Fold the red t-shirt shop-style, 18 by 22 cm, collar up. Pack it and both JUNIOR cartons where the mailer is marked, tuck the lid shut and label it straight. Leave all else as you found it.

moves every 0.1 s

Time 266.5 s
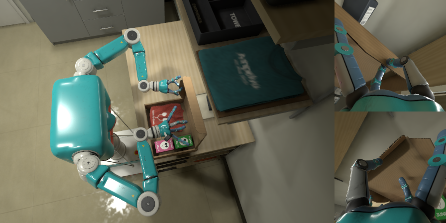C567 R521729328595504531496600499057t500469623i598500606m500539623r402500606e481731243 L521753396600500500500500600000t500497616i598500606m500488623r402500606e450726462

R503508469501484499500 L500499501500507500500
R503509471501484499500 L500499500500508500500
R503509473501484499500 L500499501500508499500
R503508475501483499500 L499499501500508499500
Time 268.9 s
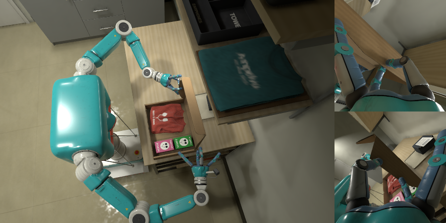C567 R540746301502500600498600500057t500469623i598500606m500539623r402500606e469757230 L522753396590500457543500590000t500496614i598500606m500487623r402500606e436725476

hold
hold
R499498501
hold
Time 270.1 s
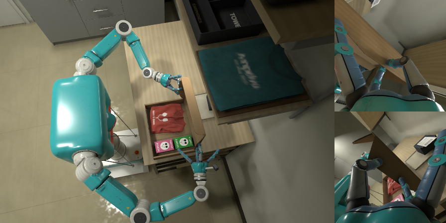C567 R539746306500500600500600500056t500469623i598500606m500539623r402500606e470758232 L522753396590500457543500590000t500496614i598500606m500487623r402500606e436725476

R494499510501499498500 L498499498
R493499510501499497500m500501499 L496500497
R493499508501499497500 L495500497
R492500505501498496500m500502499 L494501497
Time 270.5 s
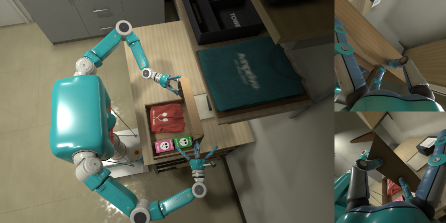C567 R536747309499499600504600501056t500470623i598500606m500540623r402500606e469760232 L520753395590500457543500590000t500496614i598500606m500487624r402500606e436726476

R491501503500498495500m500501500 L493502497
R490501501500498495500m500500501 L492502497499501501500
R490502500501498494500 L491503497498501501500
R489503500501498494500 L490503498498500501500
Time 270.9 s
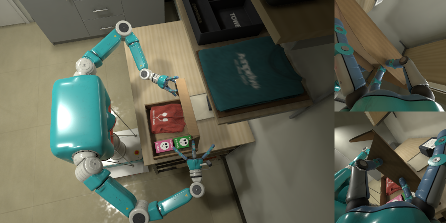C567 R532748309496498600512599503057t500469623i598500606m500540623r402500606e468762231 L517755394590500456544502590000t500495614i598500606m500487624r402500606e436727476

R489503500501498494500m500499500 L490504498
R490502499501498494500 L491504498499500501500
R490503499501498494500 L491504498
R490503499501498493500m500501500 L492504498499500501500e500501500
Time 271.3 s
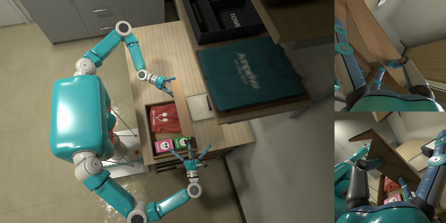C567 R528749309493497600521598504056t500469623i598500606m500539623r402500606e465764230 L513756394590500456544504590000t500494613i598500606m500487624r402500606e435728477

R490503499501498493500 L491505498e500502500
R489504499501499493500 L491505498499500500500e500505500
R489504499501499493500 L491506498e500504501
R489504498500499493500 L491506498e499504502
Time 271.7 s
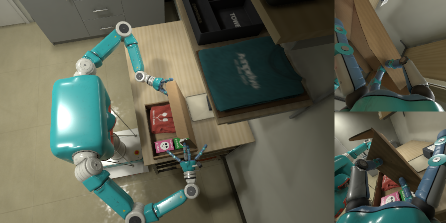C567 R524752308491497600531595506057t500469623i598500606m500539623r402500606e463767228 L510758393590499457543505590000t500494613i598500606m500487624r402500606e435729477

R489505498500499493500 L491506498
R489505499501499493500 L491506498
R490506499501499494500 L491506498
R491505499501499494500 L492505498
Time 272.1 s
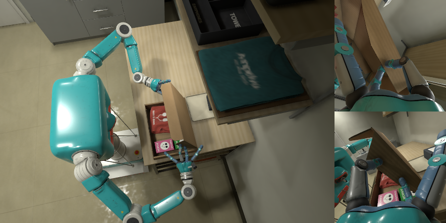C567 R519754307489496599540591508058t500469623i598500606m500540623r402500606e459769227 L507761392590500457543505590000t500493612i598500606m500486624r402500606e434731478

R492504499501499494500 L493505498
R493503499500499495500 L494504498
R494502500500499496500m500499500 L495504499
R495502500500500497500 L496503499
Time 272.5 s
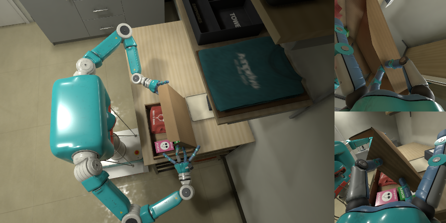C567 R517756307488497599547588509057t500469623i598500606m500540623r402500606e458771226 L504763392590499457543505590000t500493612i598500606m500486624r402500606e434733478

R496502500500500497500 L496502499
R497501500 L497502499
R498500500501500499500
R498500501501500499500
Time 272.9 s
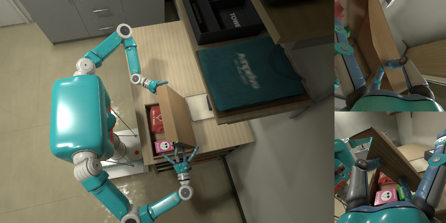C567 R516757306488496599549587510057t500469623i598500606m500539623r402500606e456772226 L504764392590500457543505590000t500493612i598500606m500486624r402500606e434734478

R499499501500500499500 L499500499
Rm500501501
hold
hold
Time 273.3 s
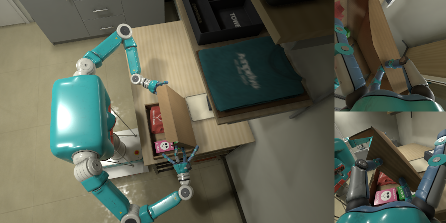C567 R516757306488496599549586509056t500469623i598500606m500539623r402500606e456772226 L504764392590500457543505590000t500493612i598500606m500486624r402500606e434734478

Ri492500507m500502500
R499499501i488500509m500503500
Ri488500509
Ri487500508m500503500
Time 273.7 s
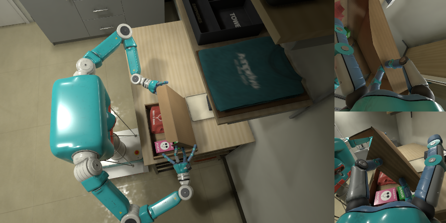C567 R516757306488496599549586509057t500469623i589500614m500540623r402500606e456772226 L504764392590500457543505590000t500493612i598500606m500486624r402500606e434734478

Ri487500507
Ri487500507
Ri487500506m500501500
Ri489500504m500499500
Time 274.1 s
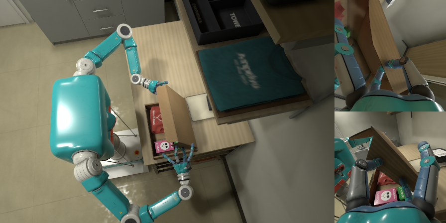C567 R516757306488496599549586509058t500469623i573500622m500541623r402500606e456772226 L504764392590500457543505590000t500493612i598500606m500486624r402500606e434734478

Rm500498500
hold
hold
Li493500505
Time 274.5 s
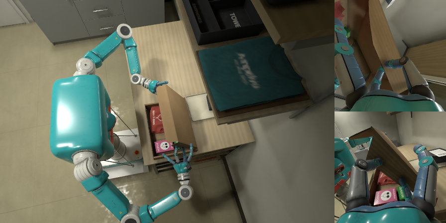C567 R516757306488496599549586509058t500469623i568500624m500540623r402500606e456772226 L504764392590500457543505590000t500493612i598500607m500486624r402500606e434734478

Li488500509
Li488500509
Li487500508
Li487500507
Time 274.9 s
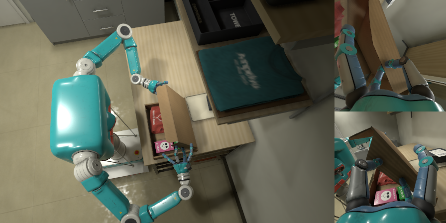C567 R516757306488496599549586509058t500469623i568500624m500540623r402500606e456772226 L504764392590500457543505590000t500493612i584500617m500486624r402500606e434734478

Li488500506
Li489500505
Li491500503
Li493500502
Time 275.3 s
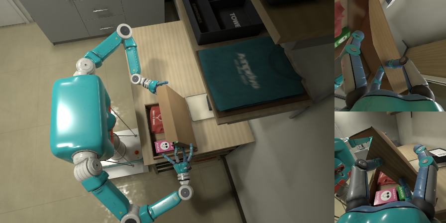C567 R516757306488496599549586509058t500469623i568500624m500540623r402500606e456772226 L504764392590500457543505590000t500493612i572500622m500486624r402500606e434734478

hold
hold
R499498500499499500500
R499498500499498500500 L499500499
R499499500498496499500i495500500
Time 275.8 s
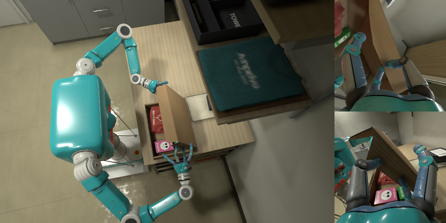C567 R516757306486497599549586509057t500470623i568500624m500540623r402500606e457772226 L503764392590500457543505590000t500493612i569500623m500486624r402500606e434734478

R498500501497494498500 L498501499
R498500501495492498500i495500500 L498501499
R498500500494490497500i495500500 L497501499
R497500500493488496500i494500500 L497501499
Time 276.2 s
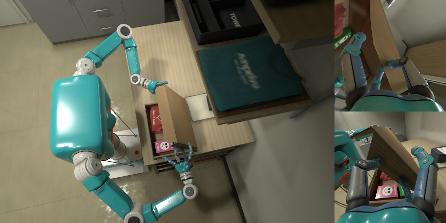C567 R515758306477503597551586509056t500470623i562500624m500539623r402500606e462768228 L503764392590500457543505590000t500493612i569500623m500486624r402500606e434734478

R496501501493488496500m500501500 L497502499
R496502501493488496500i495500500m500501501 L496502499
R496502501493488495500i495500499 L495503499
R495503500493489494500 L495504499
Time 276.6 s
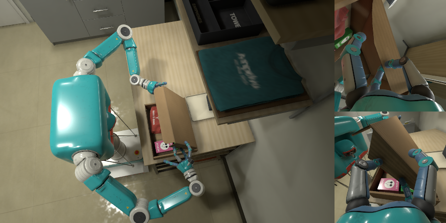C567 R514759306461515591554583510056t500469623i556500624m500539623r402500606e468764233 L502766392590500457543505590000t500493612i569500623m500486624r402500606e434736478

R494503500494490494500m500502501 L495504498
R494504500495491494500i499500500 L494505498
R493505501495492493500m500502500 L494506498e502501500
R493506501496493493500m500502499 L494506498e502503499
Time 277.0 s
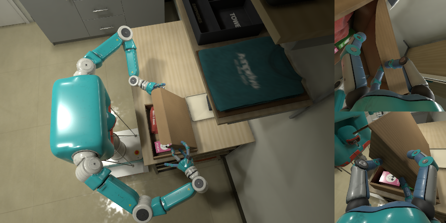C567 R511762306450528582561578511057t500469623i553500623m500540624r402500606e472761236 L499769391590500456543505590000t500492611i569500623m500486624r402500606e434737478

R493506500497494493500 L494506498e501506499
R493506500499497494500m500502499 L495506498
R493506499501499494500 L495506498
R494505499501500495500m500500499 L496505498
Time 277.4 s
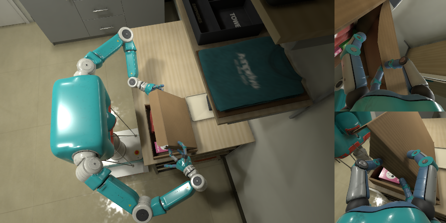C567 R508765305448534578568572513058t500470623i553500623m500541623r402500606e471761235 L497772391590500457543505590000t500492611i569500623m500486624r402500606e434740478

R495504500500500496500m500499500 L497503499
R496503500500500497500m500498501 L498502499
L498501499
R498500500m500499501
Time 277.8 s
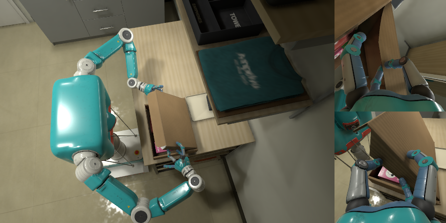C567 R507767305450536578571570513057t500469623i553500623m500540623r402500606e469762233 L496773391590499457543505590000t500492611i569500623m500486624r402500606e434741478

hold
Rm500499501
hold
Lt500508507i495500501m500505497
R499498501501500500500m500498500 Lt500518511m500493500
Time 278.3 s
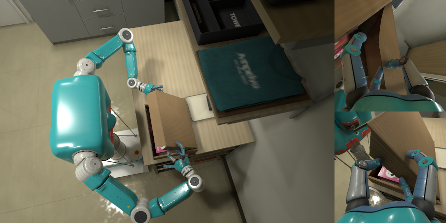C567 R507767305450536579571569513057t500469623i553500623m500540624r402500606e469762233 L496773391590499457543505590000t500493612i567500623m500485624r402500606e434741478

Lt500513506m500494500
R499499501m500499499 Lt500510502m500494499
Lt500510501m500491501
Ri498500500m500502499 Lt500510501m500490502
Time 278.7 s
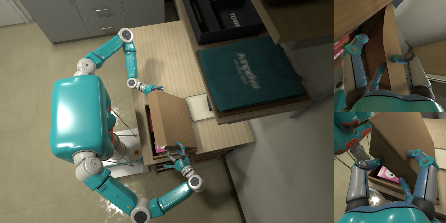C567 R507767305450536579571569513055t500469623i554500623m500538623r402500606e469762233 L496773390590500456544505590018t500510618i565500623m500478624r402500606e434741478

Ri497500501m500503499 Lt500510500m500488502
Ri496500501m500504500 Lt500510499m500489501
Ri494500501 Lt500516503m500491500
Ri493500501m500500501 Lt500521505m500492499
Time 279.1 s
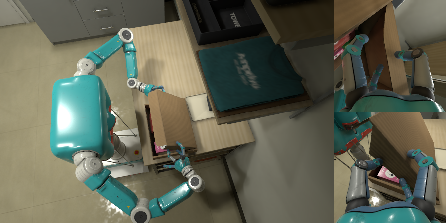C567 R507767305450535579571569514058t500469623i554500623m500541622r402500606e469763233 L496773390590500456544505590045t500525620i564500623m500466625r402500606e434741478

Lt500520505m500493499
Ri498500499m500497501 Lt500512502m500493499
Rm500497502 Lm500492499
Rm500496502 Lm500492499
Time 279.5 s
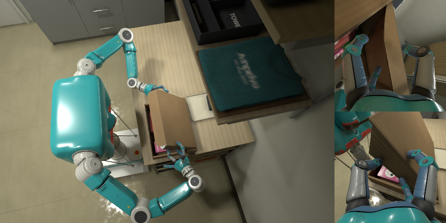C567 R507767305450536579571569513057t500469623i554500623m500540623r402500606e469763233 L496773390590500456544505590067t500540623i564500623m500459624r402500606e434741478

Ri497500499m500496501 Lm500493499
Ri496500500m500498500
Ri495500501m500500499
hold
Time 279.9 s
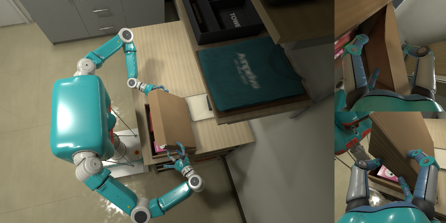C567 R507767305450536579571569513055t500469623i554500622m500537624r402500606e469763233 L496773390590500456544505590074t500540623i564500623m500453624r402500606e434741478

hold
hold
hold
L498499500500501500500
L496498501
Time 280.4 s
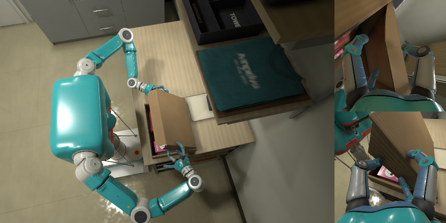C567 R507767305450536579571570513055t500469623i554500623m500537623r402500606e469763233 L496773390590500456544505590074t500540623i564500623m500452624r402500606e434741478

L493498503501502499500
L491497504502503499500
L490497506502504499500
L491496509503504498500
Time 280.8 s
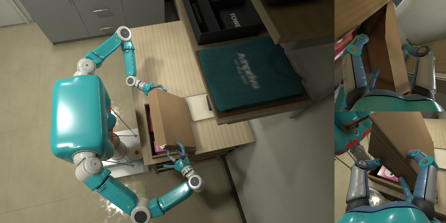C567 R507767305450536579571569513055t500469623i553500623m500537623r402500606e469763233 L493773392588500452548502588074t500540623i564500623m500452624r402500606e430740481

L492496516503505500500
R498500500 L493494523503507502500e471478516
Re499497497 L494493526503508503500
R497501500 L495492526503507505500
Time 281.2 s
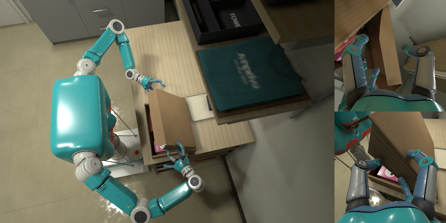C567 R507767305450536579571569513055t500469623i553500623m500537623r402500606e469762233 L490771401583504444556499583074t500540623i564500623m500452624r402500606e419732487

R497502501500501500500 L497489518504502508500
R496503501 L499486508506498510500
R496504499500501499500 L501483502507497510500
R496505499500500498500 L501481502507496511500
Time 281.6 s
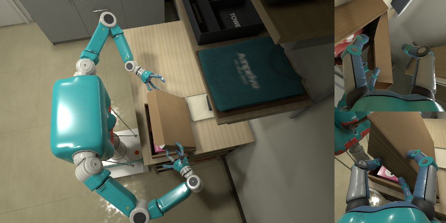C567 R506768305451536580571569513054t500469623i553500623m500537623r402500606e468763231 L490766406582519446555500583074t500540623i564500623m500452624r402500606e411720489

R495506499500500496500i499500500m500503500 L501480502507495512500
R495506499500500495500 L501480501507496512500
R495507499500500495500m500504500 L502482500507496511500
R495508499501500495500i495500501m500501500 L501483500507495511500
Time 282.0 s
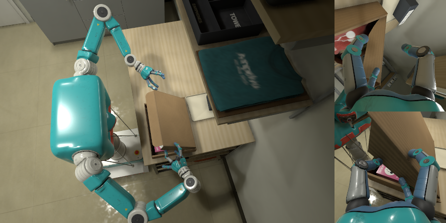C567 R504771305454538580576564513057t500469623i556500622m500540623r402500606e465764229 L491758407580539454550500587074t500540623i564500623m500452624r402500606e410705484

R495508499501500495500i492500502 L501485498506494511500
R494508499500500494500i489500502 L500486496504493511500
R495509499500500494500i488500501 L499487494503492511500
R495509499501500494500i487500500 L498488490503492511500e508466473
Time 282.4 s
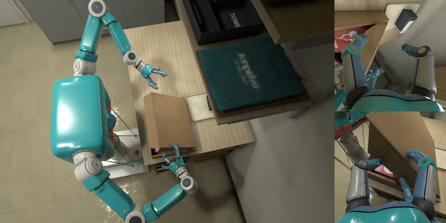C567 R503775305457541581581557514057t500469623i552500624m500540623r402500606e462766227 L491753406576554465541502591074t500540623i564500623m500452624r402500606e411689475

R495509498501499494500i490500500 L498488486504491511500e510469472
R496508498501500494500i492500499 L499488484504491511500e511473471
R496508499500500494500i496500499 L498489481503491511500e511477470
R496508499500500495500i499500499 L497490479503492511500e512480469
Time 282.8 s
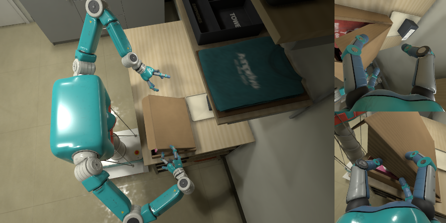C567 R501779304461543581586549515057t500469623i549500623m500540623r402500606e459767225 L490748399570567478528502596074t500540623i564500623m500452624r402500606e416677463

R497507499501500495500i503500499 L497492477504492511500e512480467
R498506499501500496500i504500499 L497492476503491511500
R498504499500500497500i504500500 L497494475503491511500
R498503500500500497500i501500501 L497496475503492511500
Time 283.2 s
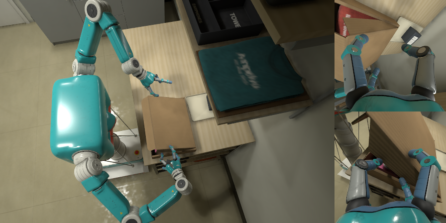C567 R500782304464545582589544515057t500469623i557500622m500540623r402500606e457769224 L489746389560579490515501599074t500540623i564500623m500452624r402500606e421669448

Ri496500502 L498498472502492510500
R498501501500500499500i493500503 L498500469501491510500
Ri491500502 L498503464500491511500e519499462
Ri489500502 L498505459499492511500e520502459
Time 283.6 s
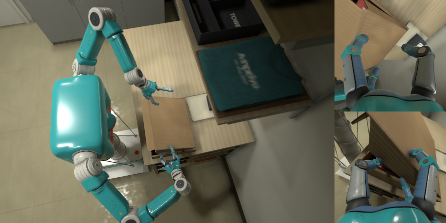C567 R500783304465545582589542515057t500469623i557500623m500540623r402500606e456769224 L488746378549587498504500600074t500540623i564500623m500452624r402500606e428667432

Ri486500501 L498506457499492510500
L498508458500492509500
Ri490500500 L497510462500492509500
Ri494500499 L497510467499493508500
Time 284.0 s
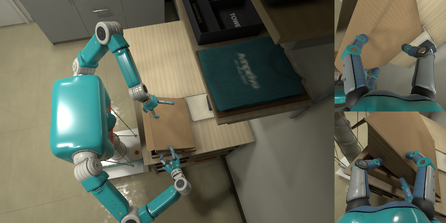C567 R500783304465545582589542515057t500469623i551500624m500540623r402500606e457769224 L486750359536593503491500600074t500540623i564500623m500452624r402500606e437671415

Ri498500498 L496509474499494507500
Ri501500498 L496509481500496505500e507508480
Ri503500498 L495510486500498502500
Ri504500498 L495510489500499499500
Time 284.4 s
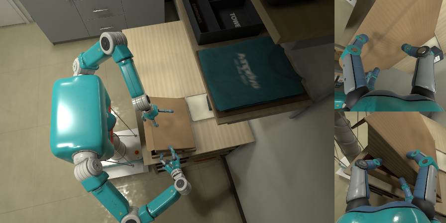C567 R500783304465545582589542515057t500469623i552500623m500540623r402500606e457769224 L485755349526596505483499599074t500540623i564500623m500452624r402500606e441675406

Ri504500499 L495510493500500498500
Ri501500501 L496509495500500498500
Ri499500502 L497506497
Ri497500502 L497503498
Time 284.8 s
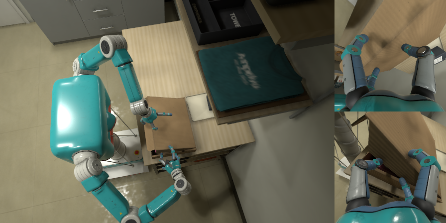C567 R500783304465545582589542515057t500469623i555500622m500540623r402500606e457769224 L483760346529596505483500599074t500540623i564500623m500452624r402500606e441676403

hold
Ri495500501
Ri493500501
Ri492500501
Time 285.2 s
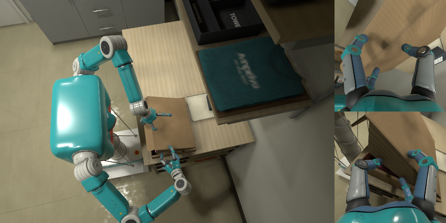C567 R500783304465545582589542515057t500469623i554500623m500540623r402500606e457769224 L483761346529596505483500599074t500540623i564500623m500452624r402500606e441676402

Ri492500501
Ri492500500 L499500500
hold
Ri494500499 L498501499
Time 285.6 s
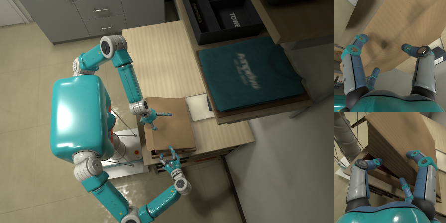C567 R500783304465545582589542515057t500469623i552500624m500540623r402500606e457769224 L483761346529596505483500599074t500540623i564500623m500452624r402500606e441676402

Ri496500499 L497502499500500499500
Ri497500499 L496504499
Ri498500499 L495504499
Ri499500500 L496505499500501499500
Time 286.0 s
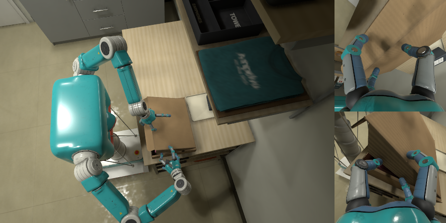C567 R500783304465545582589542515057t500469623i552500623m500540623r402500606e457769224 L481763346529595505483500599074t500540623i564500623m500452624r402500606e441676401

R500499499 L496505499
R500498498i500500502 L496505499501500498500
R500497497 L496505499501500497500e494497491
R501495494i501500501 L496506499501500497500t500499500m500499499e494497491
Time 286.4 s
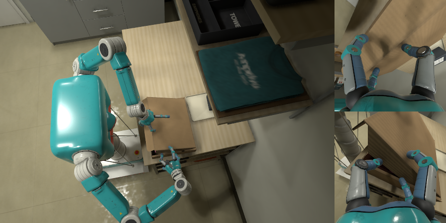C567 R500783303465545582589542515057t500469623i553500624m500540623r402500606e457769224 L480766345532594505484500599074t500540623i564500623m500452623r402500606e439675399

R502493491 L496506500501500497500e496498492
R503491489i500500499 L497506500500500497500e496498492
R504489488 L497507500500500497500
R504485491500500499500 L496507499501500497500t500501501
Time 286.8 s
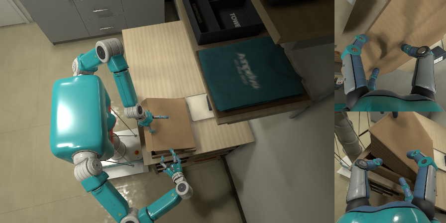C567 R502780299465545582589542515057t500469623i552500623m500540623r402500606e456767222 L479769345537593506484500599074t500539623i564500623m500452623r402500606e437675395

R505481495499500497500 L497507499501500496500
R507474499497501495500 L497506499
R509468502497501493500 L497504500500500498500m500501501
R510467504496501492500 L498503500500500498500
